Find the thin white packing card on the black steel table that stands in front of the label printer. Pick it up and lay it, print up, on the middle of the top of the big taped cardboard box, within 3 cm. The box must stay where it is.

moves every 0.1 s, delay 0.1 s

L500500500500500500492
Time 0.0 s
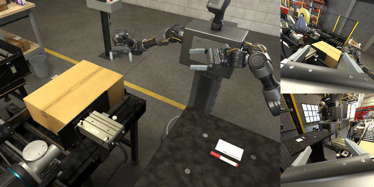C541 R471675530516507402402487483110e494711632 L560633466401507513512488599110e662667424

R502499498501499500500 L503503494500500499500
R506499494504499501494 L507508483499501496477
R511498490506498501500 L512516470498502494500
R515498487508497502488 L517523460497502492478
R519499484509496502500 L520529455497502490500
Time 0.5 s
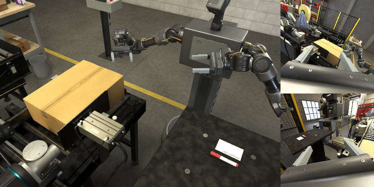C541 R474675527518513402403487480098e491708632 L563637459402513514513489599080e667669424

R521501482511495502494 L522532454497502489483
R523504481512494502500 L522535456497503489500
R524506482512494503496 L523537459497503489483
R525507483512495502500 L525540461496503489500
R523508484511497499496 L526542463496502489483
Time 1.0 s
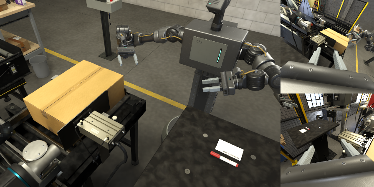C541 R485676518525532409406488469088e482693630 L574654437407532518516492598040e684673425

R520508487510499495500 L527544464496502489500
R517508489510500492497 L527544467496503489484
R515508491509502490500 L527545470496503489500
R514508491509503490496 L528546472496503489490
R515508492509503490500 L529548474496503489500e516495504
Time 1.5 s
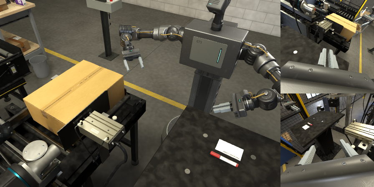C541 R494680512530544415405504469077e475678627 L587676420415549519520496598002e694673428

R515508491509503491497 L531549475496503489500e516493504
R516509491509503490500 L531549478496503489500e514494504
R516510491508503490496 L532550480496503489500e513492503
R515510492508504490500 L532550482496503489500
R514510493508504491500 L532550484496503489500
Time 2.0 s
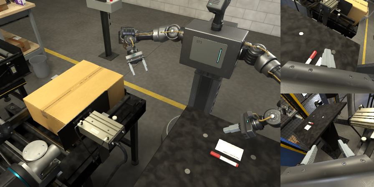C541 R502685507534551421406524476070e472679616 L603701409427565520525498597000e702671430

R513509494507503492500 L533549487496503489500
R511508494505503493497 L533547489496503490500e507500502
R509506495504502494500 L528539492496502492500e509498503
R508506496504502495500 L521529495
R505504498503502496500 L513518497499500498500
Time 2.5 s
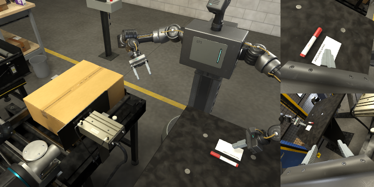C541 R508689504536555425409538484067e470683608 L618724403439577519529500596000e705671431

R503502499501501498500 L506508499
hold
hold
hold
L500500500
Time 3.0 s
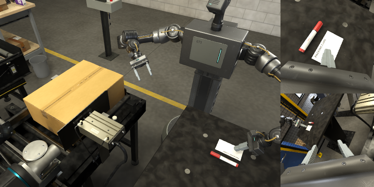C541 R509690504537555425410541486067e470684606 L620727402440578519529500596000e707672432

L499501500
L497504500
L496508501
L496510501
L497510500
L499506500
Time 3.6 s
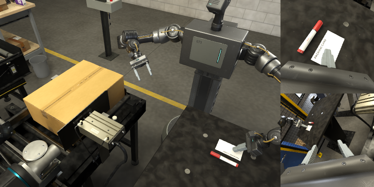C541 R509690504537555425410541486067e470684606 L619729403440578519529500596000e706673432

L500502500
hold
hold
R503503498502501498497 L500502500
R507505496503502495500 L500503502
R510507495504503493500 L501503509
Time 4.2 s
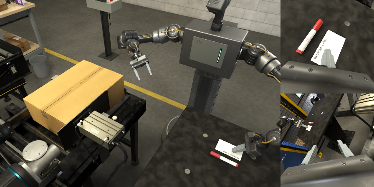C541 R509690504537555425410542486067e470684606 L619731403439577518529500596000e706674432

R511508494505503492494 L501503518
R513510494505504491500 L501503529
R515512493506505490496 L501503536
R516513493506505489500 L500503540
R516512492505505488496 L498503540
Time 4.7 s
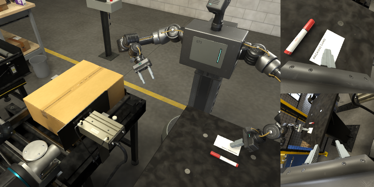C541 R515695501541556428417555496054e471688600 L619731412439577518529501596000e712675435

R516513492505505488500 L495503540
R515514492505505488496 L491503540
R515513493505504487500 L486503538
R515513493504504487497 L482503535
R515513494504504487500 L479503532
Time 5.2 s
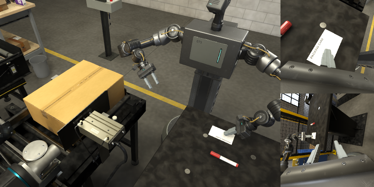C541 R523701497546553429430571508046e473695596 L616731431439577518529501596000e717676438

R515513494504504487500 L478503529
R514512494504504487500 L478503527
R514512494503503487500 L478503525
R514512494503503487500 L479503523
R514512494503503486500 L479503521
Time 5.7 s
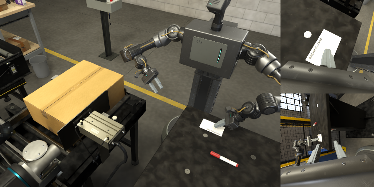C541 R530708494553547429449584517043e477704594 L606731445439577518529500596000e709680435

R513512495503503486500 L480503520e477504492
R513512495503502486500 L481503520
R514513495502501487500 L481503518
R516514494501500487500 L482503518
R518516494497498488500 L483503516
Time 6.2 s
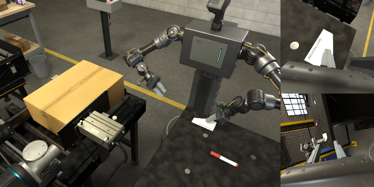C541 R538714492560537429471593523043e484714595 L597731454439577518529500596000e698683431

R520518494494496489500 L483503516
R521519494491495490500 L484503515
R520519494491495491500 L485503515
R520518495491495491500 L484503515
R519517496491496491500 L484503515
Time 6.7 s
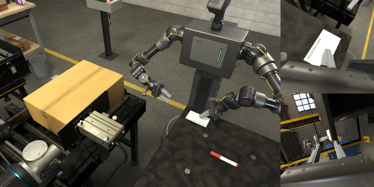C541 R547722489570518431488598512043e495727596 L589731462439577518529500596000e688685429

R518516497492496492500 L484503515
R515515497494497493500 L484503515
R512513498497498496500 L484503515
R510511499499499498500 L485503514
R506506499 L486503514
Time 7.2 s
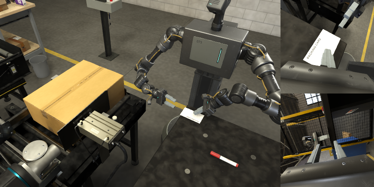C541 R556730487576501434500600500043e505735596 L582731469439577518529500596000e676687428

L487503513
L488503512
L488503511
hold
L496503503
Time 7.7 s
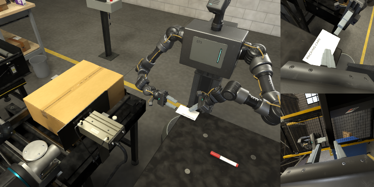C541 R558732487576500435500600500043e506736595 L576731475439577518529500596000e667688428

hold
hold
R502501497500500500495 L500491499500500500510
R505501493500500500491 L501478497501500502540
R508500490 L507463488502500505540
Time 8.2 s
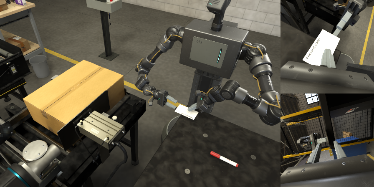C541 R558732487576500435500600500043e506736595 L575730476440577519529500596000e665687428

R510500489500500500495 L516458478502500508540
R511500488 L524459469503500510540
R511501487500500500496 L528464464503500511540
R511501488 L529470463503500510540
R509500489500500500497 L528474464503500509540
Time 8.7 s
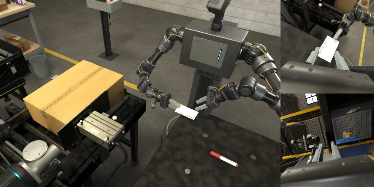C541 R562732481576500435500600500025e509738589 L583711465430568521529500596058e686679427

R507500491 L522480470503500508538e547490514
R505500493 L516487478502500506500
R503501496 L508494488
hold
L500500500
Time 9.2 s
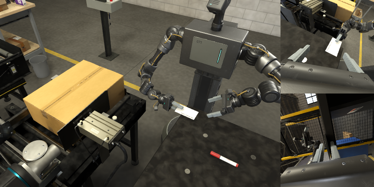C541 R566732477576500435500600500022e511740584 L594703451423559523529500596110e707675433

R500500501500500500478
hold
hold
hold
R500498500
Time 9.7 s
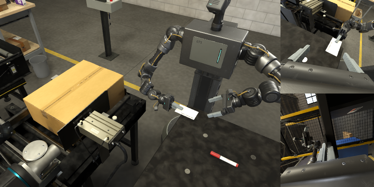C541 R566732477576500435500600500000e511740584 L594703451423559523529500596110e708675433

R499488500501500501500
R498477501502500503500
R494469504506500507500
R491468506509500510500
R489473506509500511500
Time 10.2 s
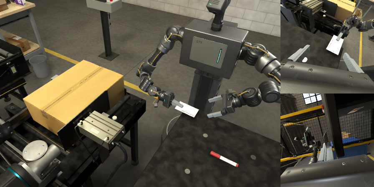C541 R565725477576506435496600504000e507737582 L594703451423559523529500596110e708675433

R491481505507500508500
R495490504504500504500
R498496502
hold
hold
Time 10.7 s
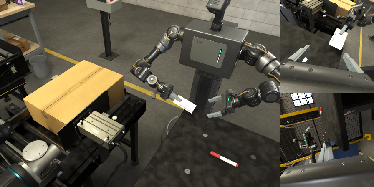C541 R561716480574521436484598514000e497728578 L594703451423559523529500596110e708675433

hold
R491494502501503501500e497497503
R479488504502507503500
R465483507503511504500
R455480510504513505500
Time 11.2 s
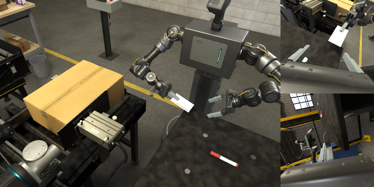C541 R556713480569524432483597517000e495727579 L594703451423559523529500596110e708675433

R448480512506515505500
R446482512506516505500
R445485512506516504500
R444486512507516504500
R444487513507516504500
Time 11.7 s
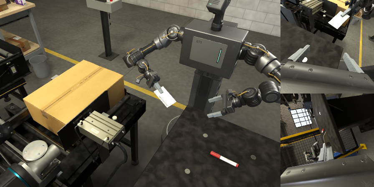C541 R530704486547536419482593531000e482713591 L594703451423559523529500596110e708675433

R443488513507516503500
R442491514507516503500
R442491514507516502500
R442492515508516502500
R442493515508516502500
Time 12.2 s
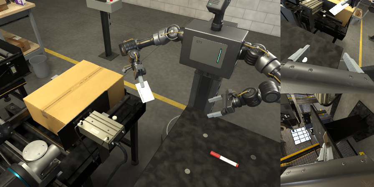C541 R501699493522548415488588546000e474696603 L594703451423559523529500596110e708675433

R443495515508516502500
R443495515508517501500
R442496516508517501500
R443497516508516500500
R443497516508516500500e495477504
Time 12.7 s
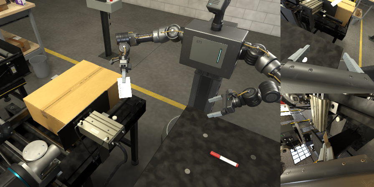C541 R472697501498560420502580560000e471684610 L594703451423559523529500596110e708675433

R442498517508516499500e495474503
R442498517505517499500e497478504
R442499516503517500500e499488504
R442500516501516501500
R442501516501516500500
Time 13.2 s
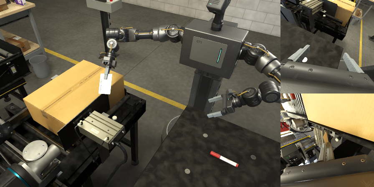C541 R443696509478567429520574564000e469674612 L594703451423559523529500596110e708675433

R443503516500516500500
R443504516500517501500
R443505516500517501500
R444506515500516501500
R448508514500513501500
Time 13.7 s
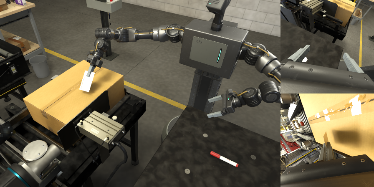C541 R415697517459567438537574556000e469673610 L594703451423559523529500596110e708675433

R455510512500509500500
R464509510
R475507507500502501500
R483506504
R487505503
